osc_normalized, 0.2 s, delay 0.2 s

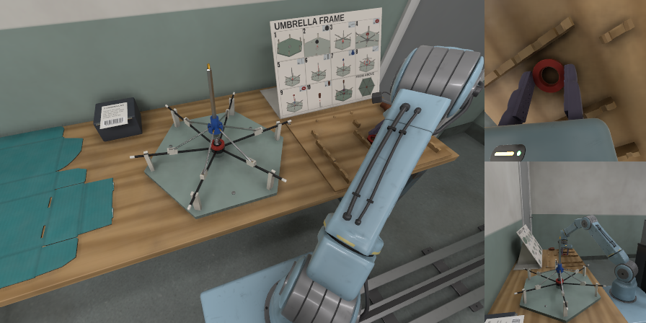R 406 -418 771, 18 47 -87, 94 -34 0, 39. Base. Camera 14 159 1267, 63 -22 -75, -33 -95 0

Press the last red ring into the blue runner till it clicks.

[0.045, 0.202, 0.198, -0.003, -0.001, -0.028, 0.96, 0.000, 0.000, 0.000]
